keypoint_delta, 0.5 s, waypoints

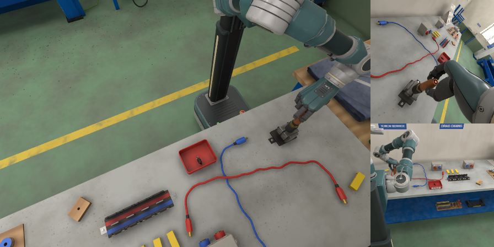R 393 611 339, -3 100 0, -81 -2 -58, 18, tips 16 28 124, 25 61 125, 5 60 125, -10 43 56, -22 42 51. Base. Camera 1608, -3 89 46, 100 3 0

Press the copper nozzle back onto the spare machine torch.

R499498500506501504494500496t500496500i500504500m500504500r500499500l501499500 B500500500
